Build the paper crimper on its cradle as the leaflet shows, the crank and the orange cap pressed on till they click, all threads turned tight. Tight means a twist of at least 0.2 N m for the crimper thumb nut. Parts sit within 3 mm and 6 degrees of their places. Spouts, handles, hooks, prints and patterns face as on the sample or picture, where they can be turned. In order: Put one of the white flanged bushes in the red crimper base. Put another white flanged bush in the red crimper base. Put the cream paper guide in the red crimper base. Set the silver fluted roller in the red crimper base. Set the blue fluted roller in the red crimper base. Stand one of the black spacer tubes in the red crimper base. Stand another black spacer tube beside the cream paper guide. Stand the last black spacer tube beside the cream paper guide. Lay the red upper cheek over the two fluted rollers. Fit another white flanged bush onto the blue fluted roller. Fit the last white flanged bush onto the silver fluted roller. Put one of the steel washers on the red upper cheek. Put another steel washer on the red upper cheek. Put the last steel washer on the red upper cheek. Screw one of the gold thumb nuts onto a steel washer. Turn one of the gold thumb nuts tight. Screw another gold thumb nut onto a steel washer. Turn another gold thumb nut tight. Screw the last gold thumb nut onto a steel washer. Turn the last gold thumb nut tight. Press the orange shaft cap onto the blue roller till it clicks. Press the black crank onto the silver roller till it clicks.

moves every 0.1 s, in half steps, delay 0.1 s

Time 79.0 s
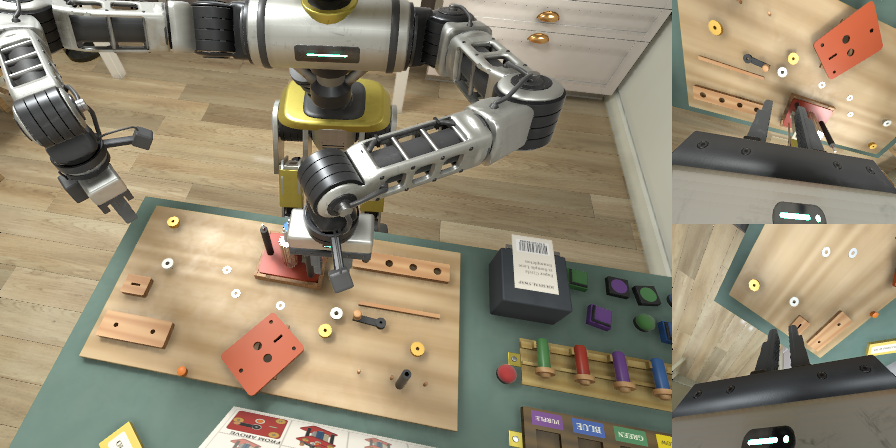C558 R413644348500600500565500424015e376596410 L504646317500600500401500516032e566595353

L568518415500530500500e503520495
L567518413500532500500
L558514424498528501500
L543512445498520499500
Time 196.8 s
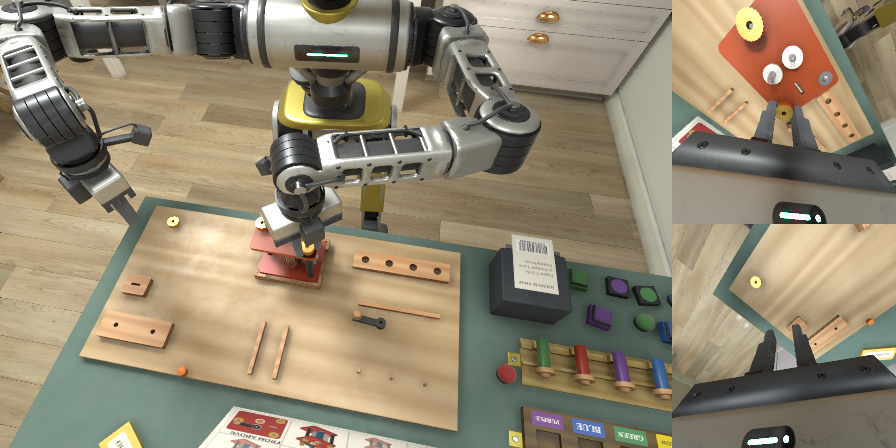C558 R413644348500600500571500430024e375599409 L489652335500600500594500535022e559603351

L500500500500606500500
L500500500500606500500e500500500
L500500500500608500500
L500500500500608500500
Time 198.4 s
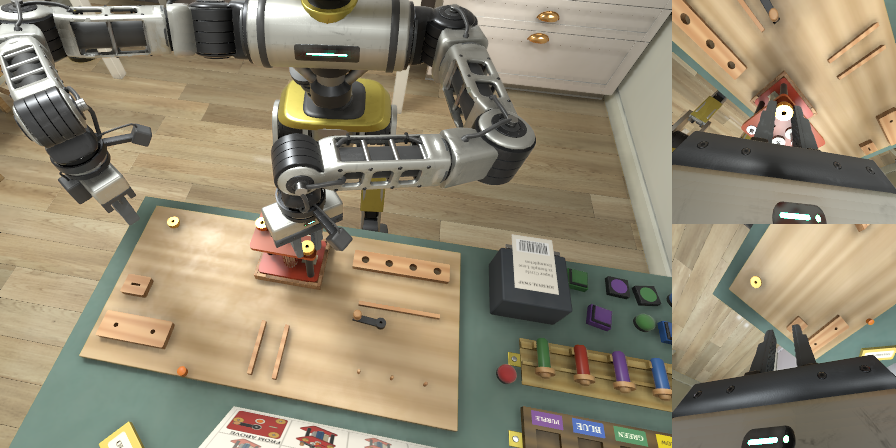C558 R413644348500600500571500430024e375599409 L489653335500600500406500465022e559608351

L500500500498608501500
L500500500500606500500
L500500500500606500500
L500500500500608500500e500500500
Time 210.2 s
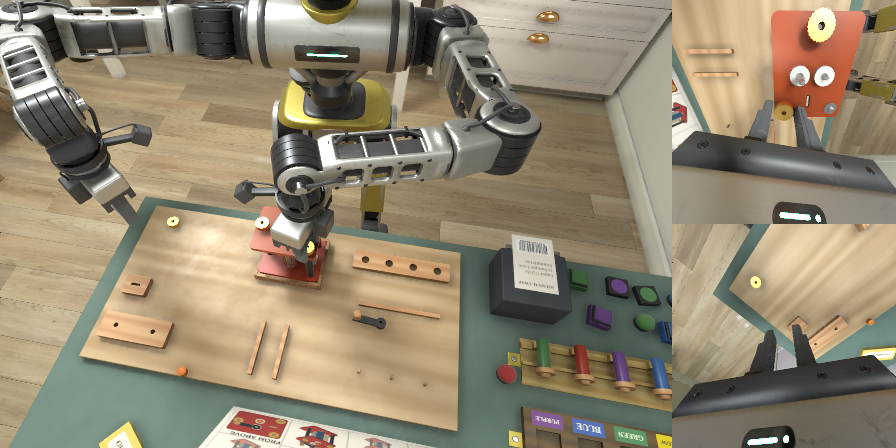C558 R413644348500600500571500430024e376600409 L489653335500600500541500591031e559603351

L500500500500500500480
Le502492501
hold
hold
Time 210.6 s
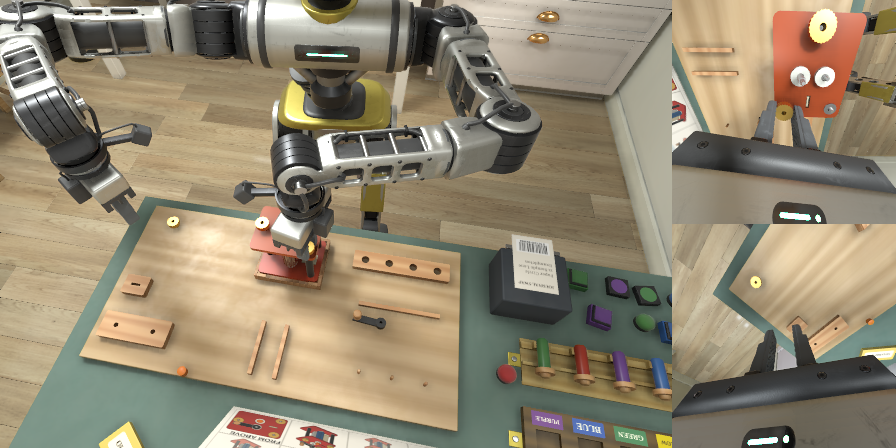C558 R413644348500600500571500430024e376599409 L489653335500600500540500592022e559603351

hold
hold
L500500500500544500500
L500500500500586500500
L500500500500604500500
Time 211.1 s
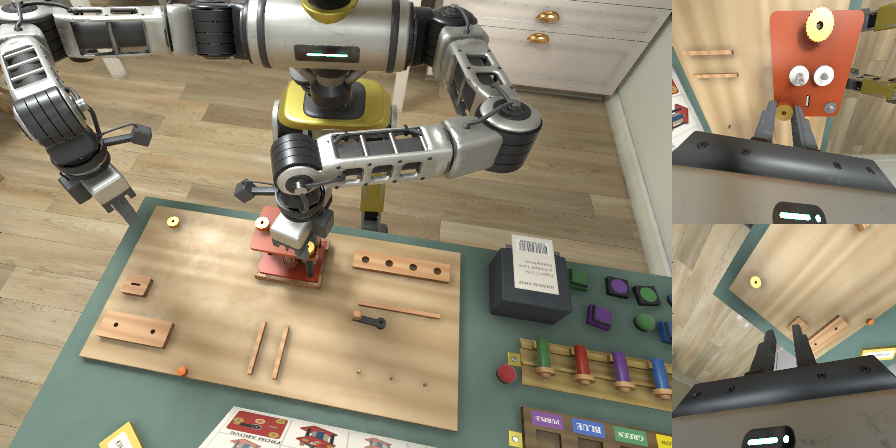C558 R413644348500600500571500430024e376599409 L489653335500600500559500581022e560603351

L500500500500604500500
L500500500500604500500e500500500
L500500500500604500500
L500500500500604500500
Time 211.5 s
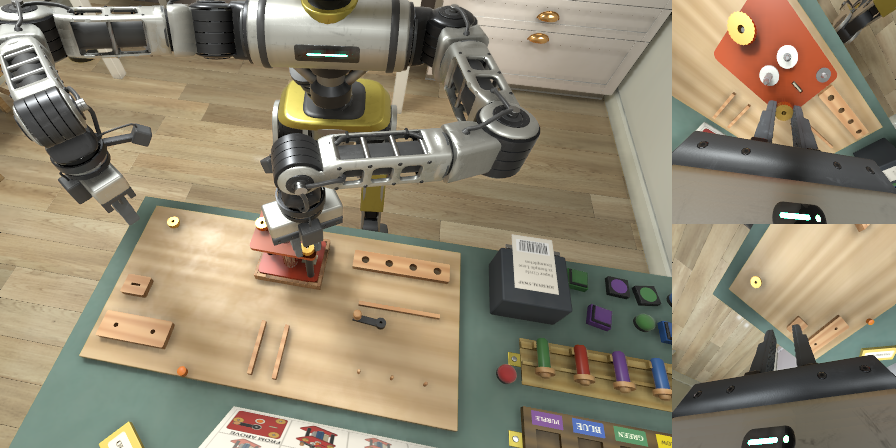C558 R413644348500600500571500430024e375599409 L489653335500600500596500527022e560604351

L500500500500606500500
L500500500499606498500
L500500500499604498500e498498501
L500500500500604500500
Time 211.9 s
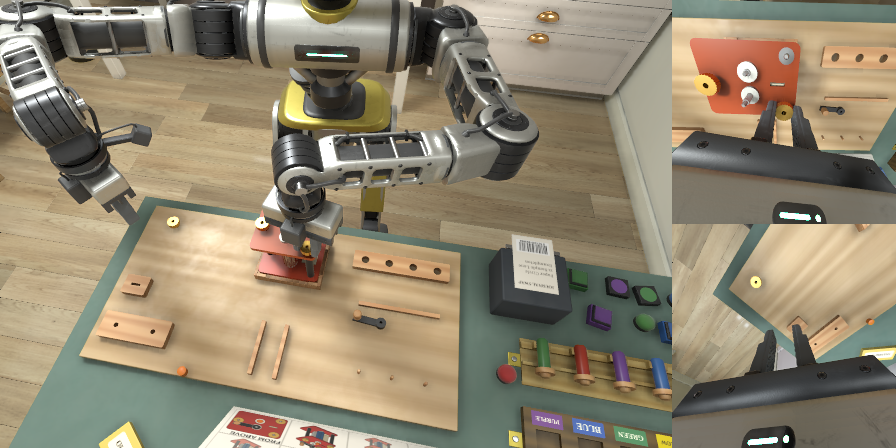C558 R413644348500600500571500430024e375599409 L489653335500600500588500452022e559606351

L500500500500606500500
L500500500499606498500
L500500500499604498500
L500500500500604500500e500500500
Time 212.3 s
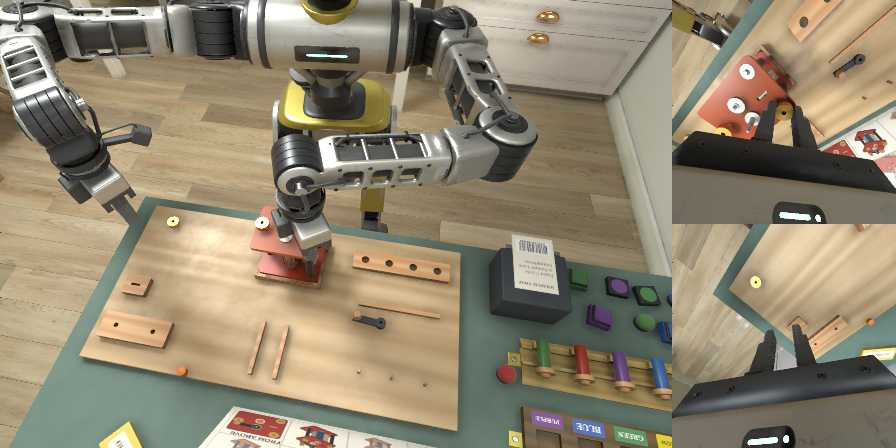C558 R413644348500600500571500430024e376600409 L489653335500600500530500404022e559607351

L500500500500606500500
L500500500500606500500
L500500500500604500500
L500500500500604500500e500500500
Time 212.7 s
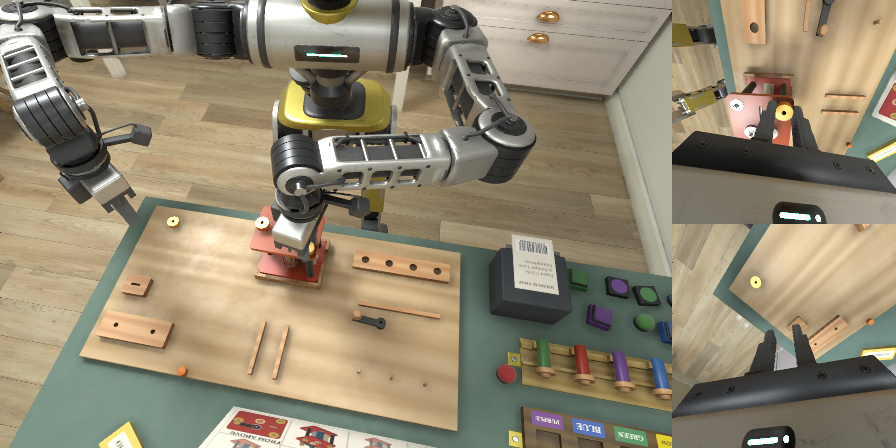C558 R413644348500600500571500430024e375599409 L489653335500600500455500411022e559608351

L500500500500604500500
L500500500500606500500
L500500500500606500500
L500500500500604500500e500502500
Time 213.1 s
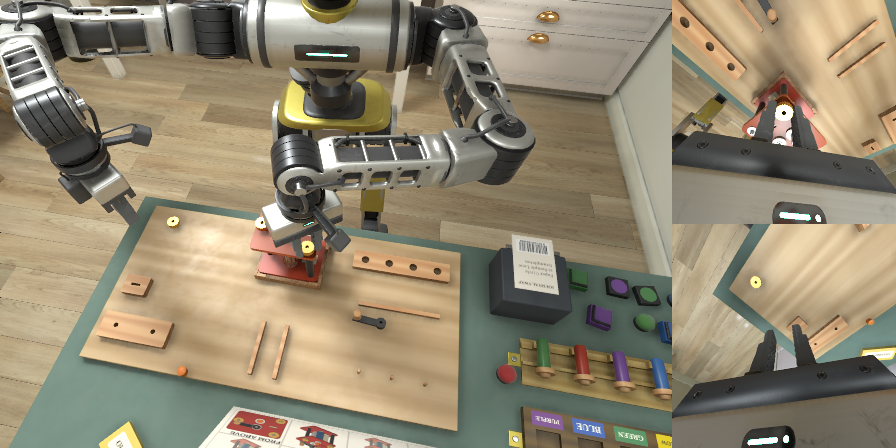C558 R413644348500600500571500430024e375599409 L489653335500600500403500477022e559609351

L500500500500600500500
L500500500500586500500
L500500500500568500500
L500500500500560500500
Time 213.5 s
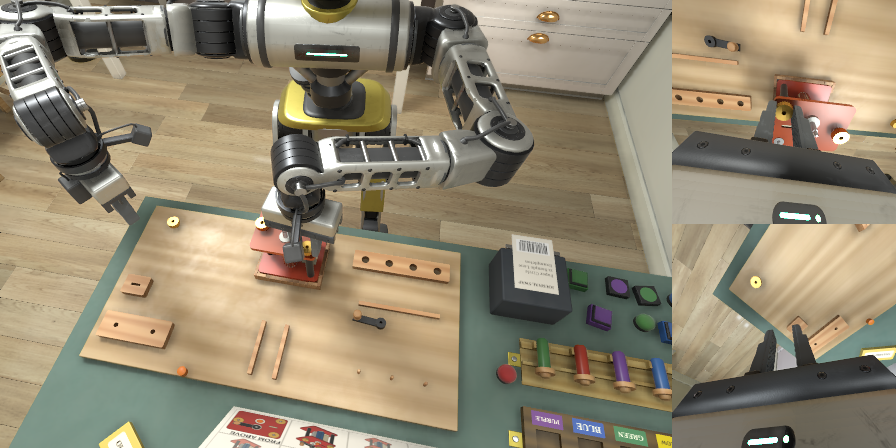C558 R413644348500600500571500430024e375599409 L489653335500600500409500543022e559609351

L500500500500558500500e500498500
L500500500500556500500
L500500500500556500500
L500500500500558500500
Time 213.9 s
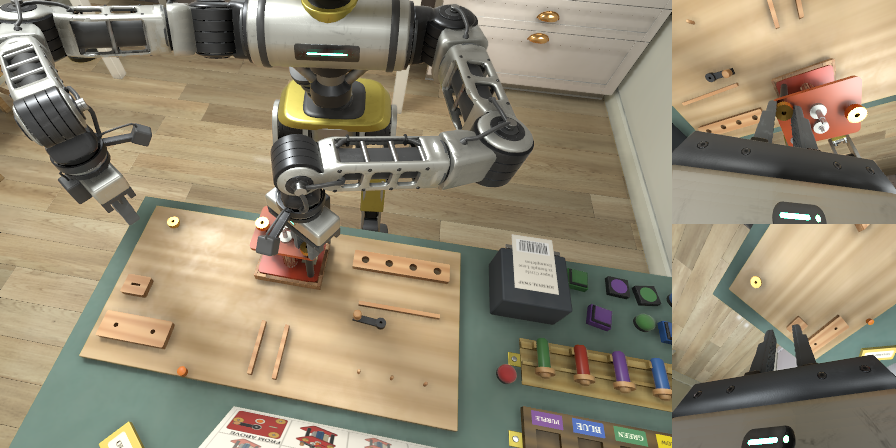C558 R413644348500600500571500430024e375599409 L489653335500600500434500575022e559609351

L500500500500556500500
L500500500500536500500
L500500500500516500500
hold
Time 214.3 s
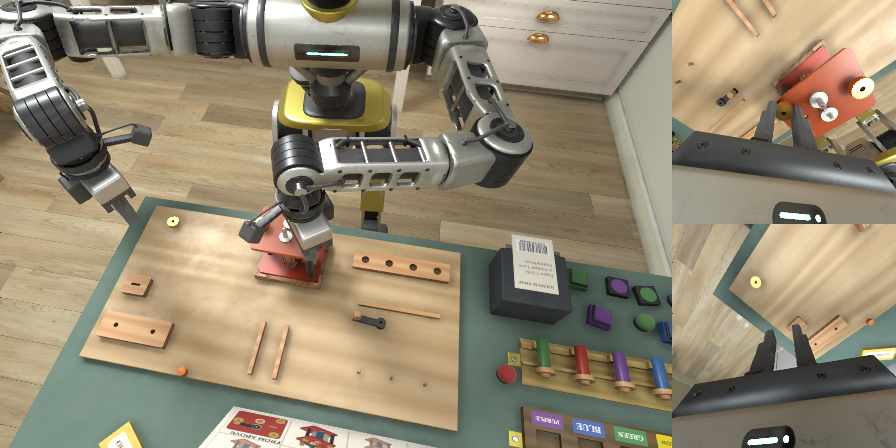C558 R413644348500600500571500430024e375599409 L489653335500600500459500591022e559610351

hold
R502488514500496500500 L500500500500502500510
R504484530500490500500 L500496500
R505516548500488500500 L502478501500498500500
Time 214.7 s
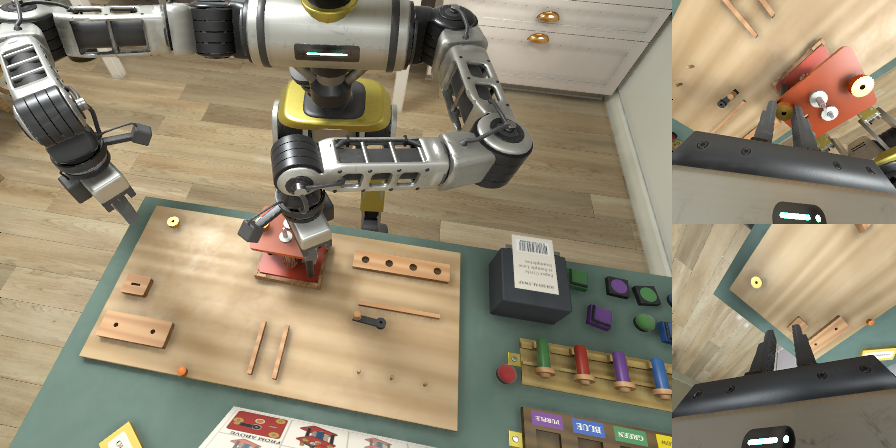C558 R413643349500600500572500431024e375599409 L489653335500600500460500592028e559610351

R506560561500488500500 L506460500500490500500e505472503
R507584562500490500500 L527456501500478500500
R507588556500490500519 L552462502500468500500
R506586544500490500500 L577476502500464500500
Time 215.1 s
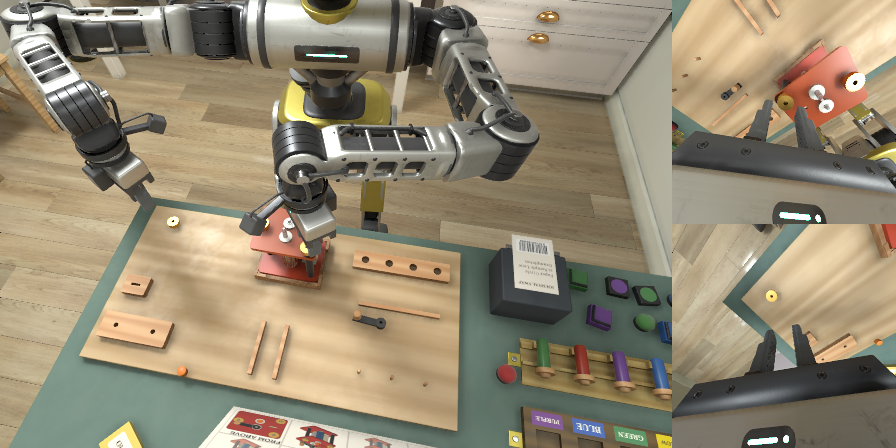C558 R414653361500600500578500437024e372605418 L492646335500600500453500588032e561606351

R503584532500490500500 L588488505500462500500
R501576518 L592494504500462500500e587488524
R502562508500494500500 L592492504502462499500e588476532
R501534502 L592492504502462499500e582482535
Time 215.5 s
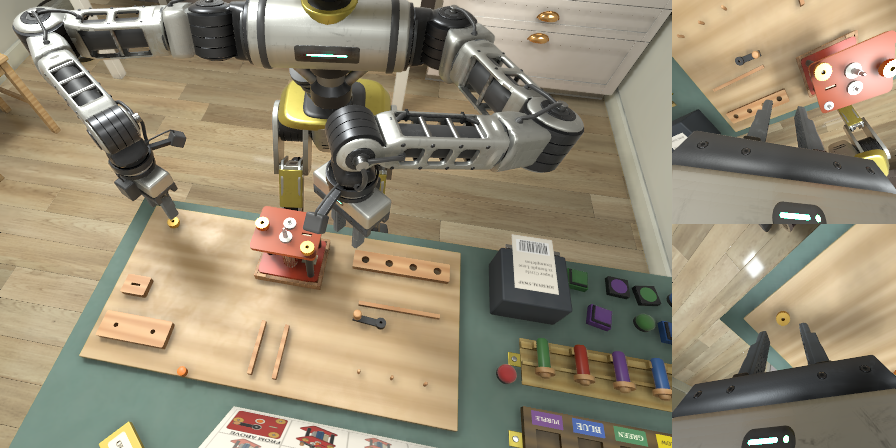C558 R415670368500600499582500442043e370611424 L509643336500600499430500572032e578604354

R500510500 L592492504500462500500
L592492504500462500500
R500500500 L592492504502464499500
L590494504502464499500
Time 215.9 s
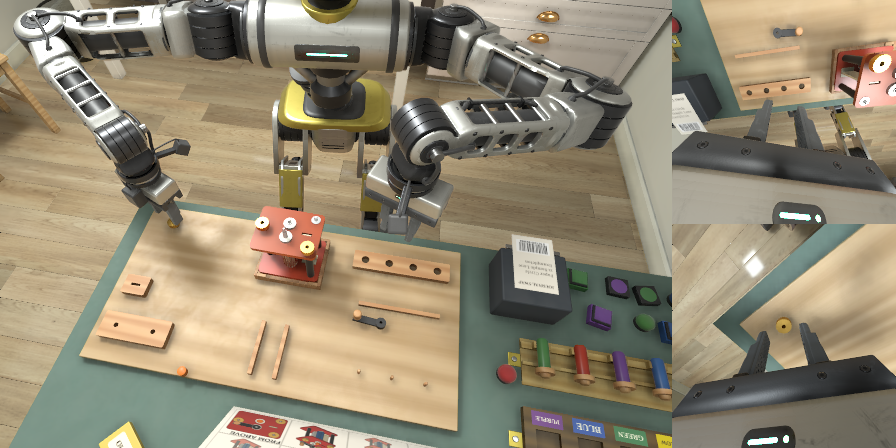C558 R415675368500600500583500444043e370611424 L529641337499600499413500549032e595602363

L582500504500464500500
L557516503499470498500
L531528500501478498500
L510522499502488499500
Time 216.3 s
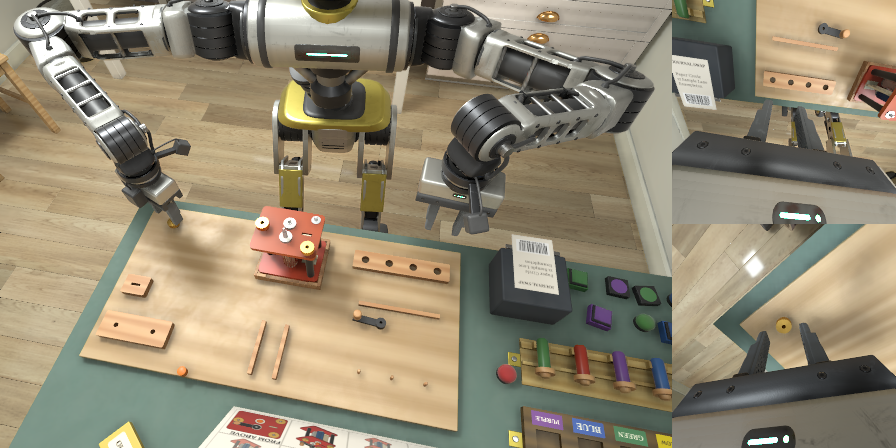C558 R415675368500600499583500444043e370611424 L547642337500600500403500524032e608605373

L502508499500496500500
hold
hold
R500516500500500500491
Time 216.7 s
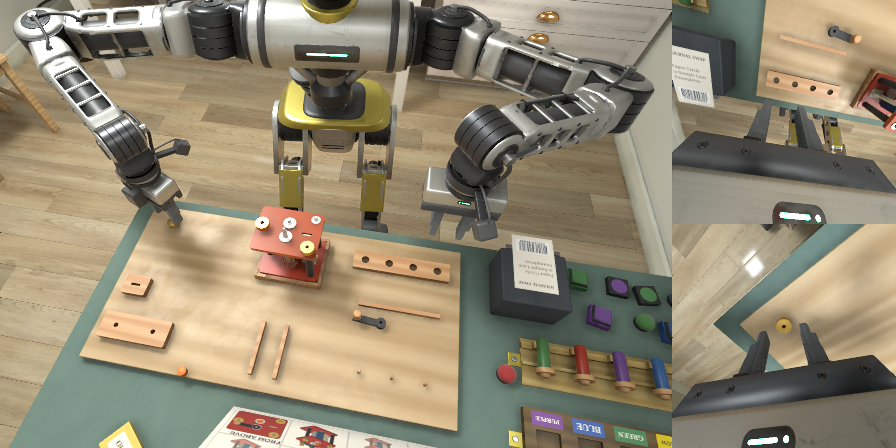C558 R415675368500600499583500444043e370611424 L547644337500600500402500520032e608606373

R500532500
R500538500
R500530500
R500518500
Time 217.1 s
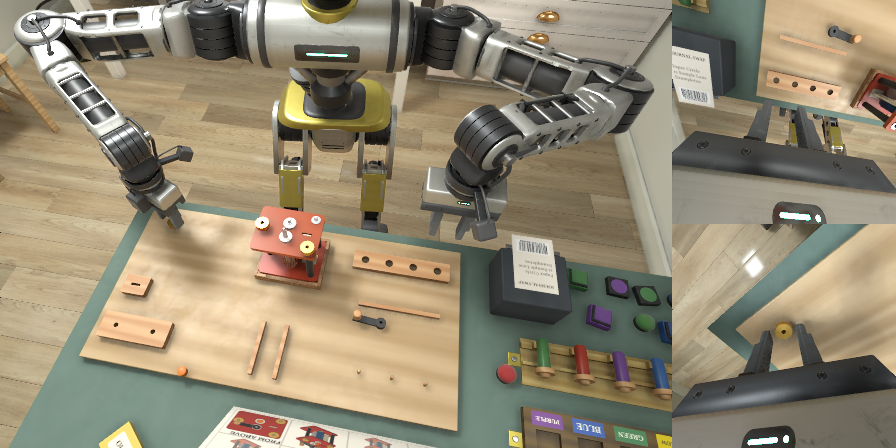C558 R415680368500600500583500444034e371612423 L547644337500600500402500521032e608606373

hold
hold
R500500500500500500477
hold
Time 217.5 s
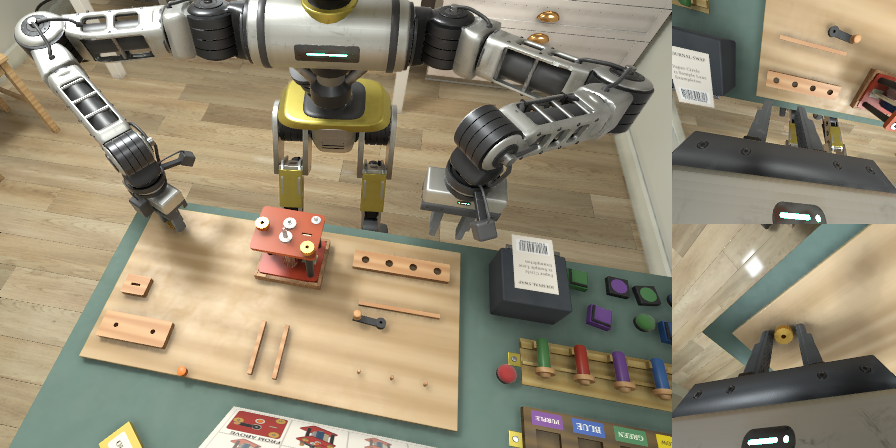C558 R415682368500600500583500444034e371612423 L547644337500600500402500521032e608606373

hold
hold
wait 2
R500470500500492500500
R504440499500484500500
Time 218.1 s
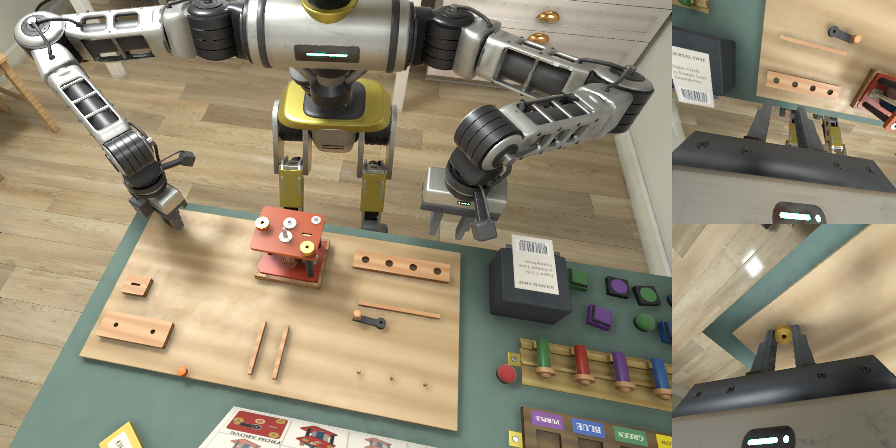C558 R415682368500600500583500443022e371612423 L547644337500600500402500521032e608606373

R514422498500474500500
R526416495502466499500e503476482
R541420491502462499500e507466465
R556430487500460500500 Le501494502
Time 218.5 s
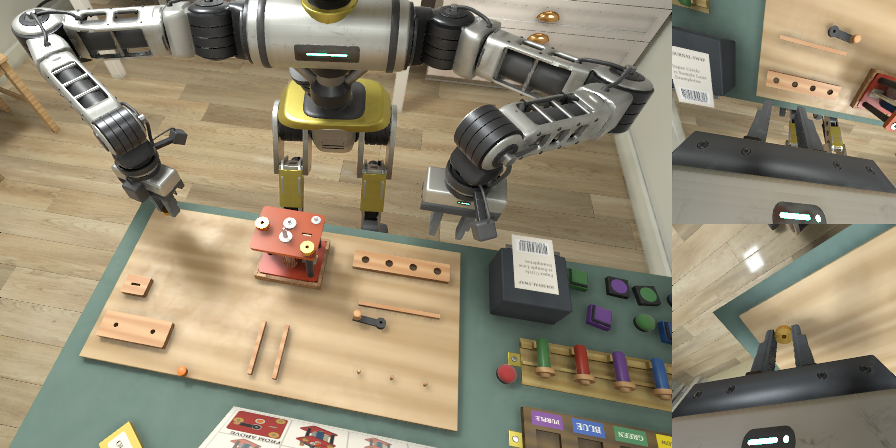C558 R418667368500600500591500459022e371609422 L547644337500600500402500521032e608606373

R570446485500460500500
R584456481500462500500
R596464478500462500500
R603470476500460500500
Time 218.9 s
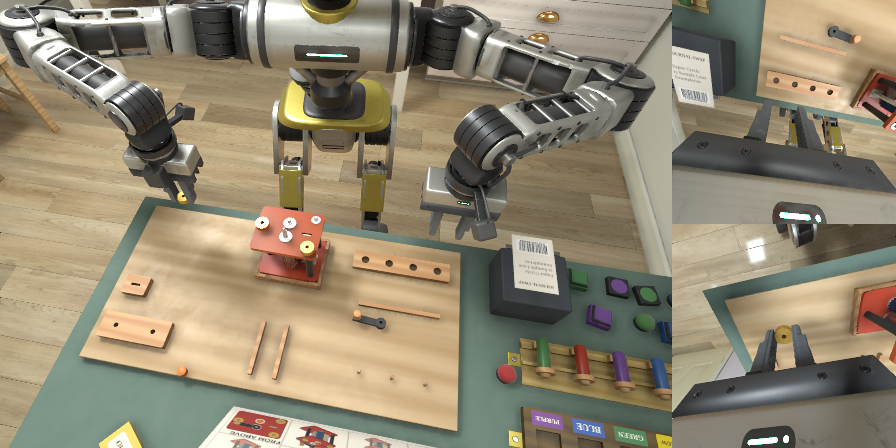C558 R432655364500600500599500487022e375601408 L547644337500600500402500521032e608605373

R605472475500460500500e566456407
R608474477500462500500e574458413
R608472477499462498500e578464423
R608472477499462498500e584472429
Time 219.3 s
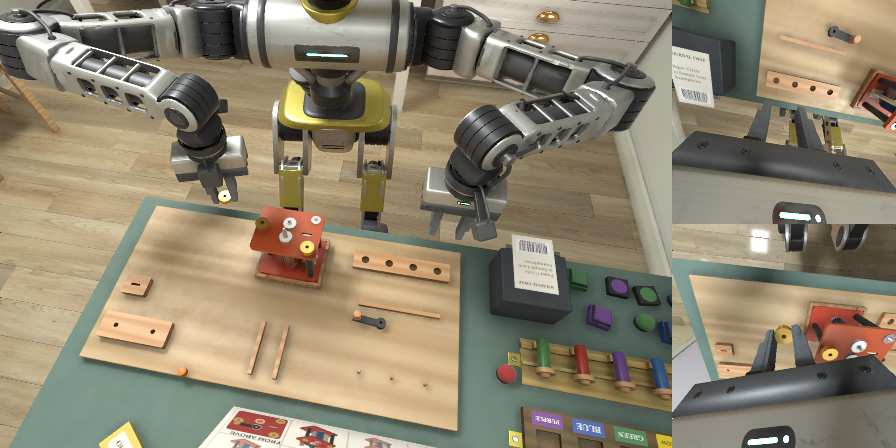C558 R458648359499600500598501520022e394590384 L547644337500600500402500521032e608605373

R605472475500462500500e590478434
R605474475500462500500e594482441
R603478476499460498500e594486451
R596486480499462498500e589492461
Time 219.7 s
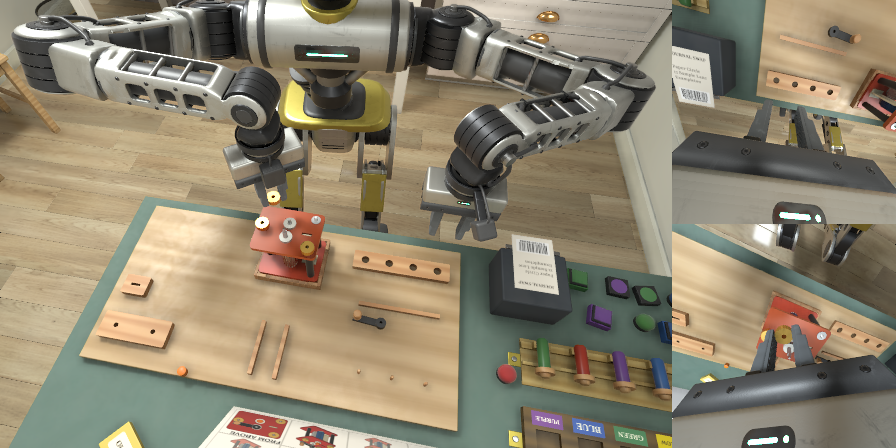C558 R480642353499600500588501547022e414586371 L547644337500600500402500521032e608605373

R567508486500468500500
R535526492500476500500
R512524497499488498500
hold
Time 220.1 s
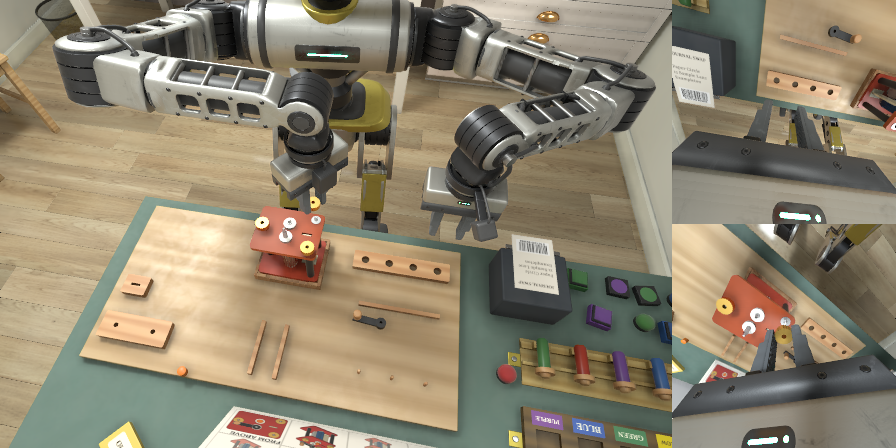C558 R493643351499600500577500564022e423587367 L547644337500600500402500521032e608605373

hold
hold
R498510501
R498522501
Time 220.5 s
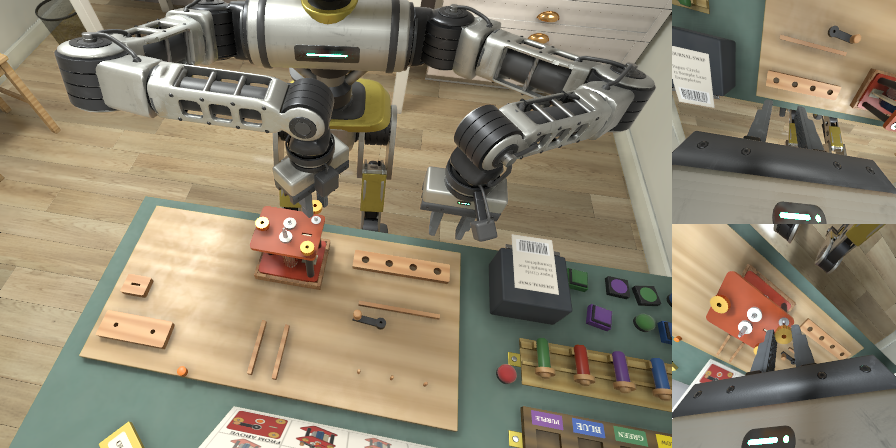C558 R493645351500600500576500565022e423588367 L547644337500600500402500521032e608605373

R500526500
R500522500
R500516500
R500512500
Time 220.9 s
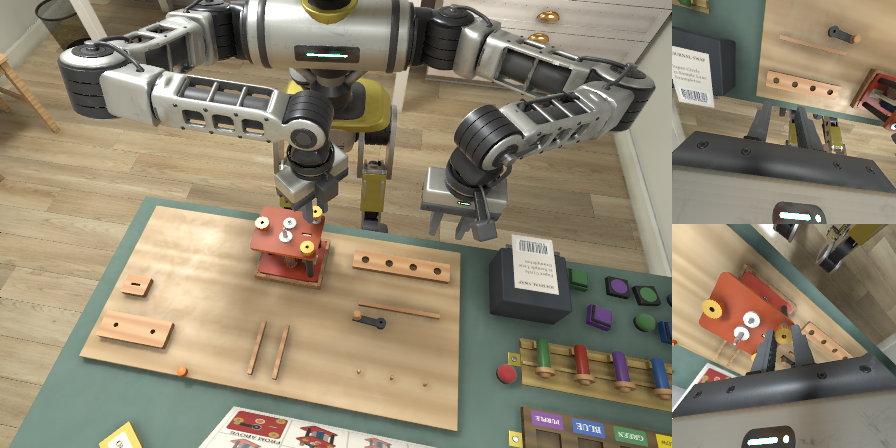C558 R493650351500600500576500565022e422590366 L547644337500600500402500521032e608605373

R500510500
R500508500
R500506500
hold
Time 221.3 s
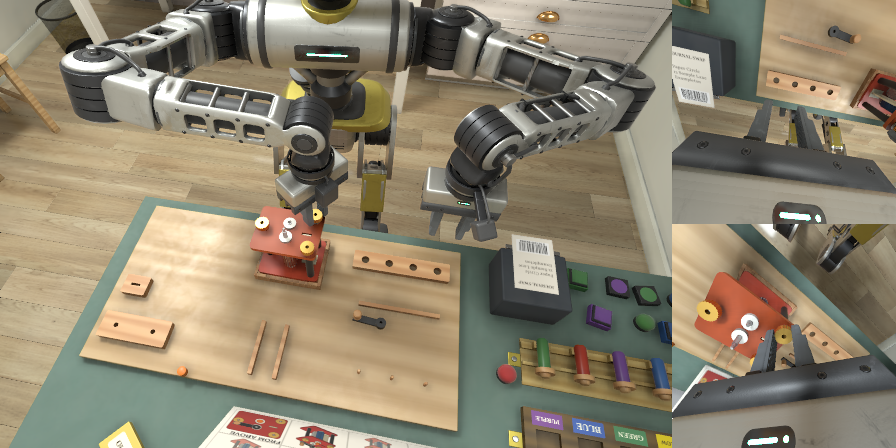C558 R493652351500600500576500565022e422591366 L547644337500600500402500521032e608605373

hold
R500502500500546500500
R500502500500590500500e504480505
R500502500500610500500
R500502500498612501500
